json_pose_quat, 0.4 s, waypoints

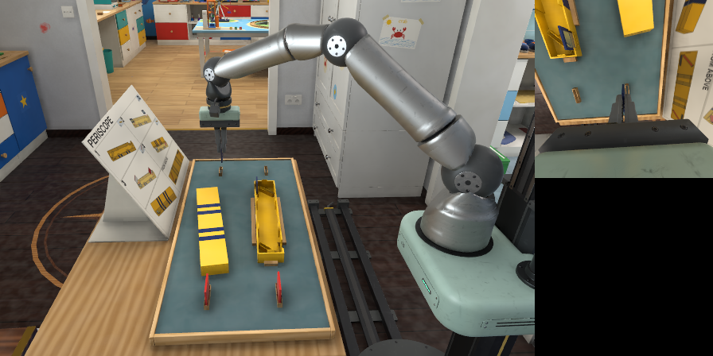R 580 -364 114, 0 -1 -100, 100 0 0, 3. Camera 515 708 609, -6 -87 -49, -100 6 1
{"arm": {"position": [0.580, -0.364, 0.114], "rotation": [0.001, 0.707, 0.707, -0.002], "gripper": 0.003}}

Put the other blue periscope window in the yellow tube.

{"arm": {"position": [0.520, -0.212, 0.118], "rotation": [0.000, 0.708, 0.707, -0.002], "gripper": 0.000}}
